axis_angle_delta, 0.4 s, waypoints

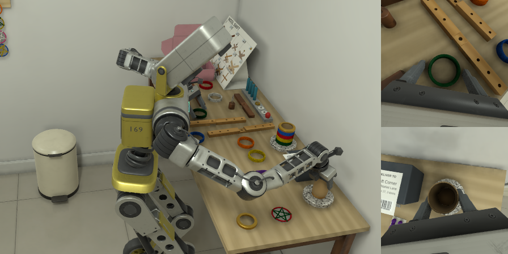R 647 -85 867, 39 30 -87, 60 -80 0, 58. L 199 485 798, 52 -35 -78, -55 -83 0, 91. Base. Camera 16 -1391 1947, 7 83 -55, 100 -2 8

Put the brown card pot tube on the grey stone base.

right position: 0.0 0.0 -1.3; gripper: 5.5
left position: 0.0 0.0 -0.1; rotation: 0.60 0.38 0.70 0.1
base: 0.0 0.0 0.0
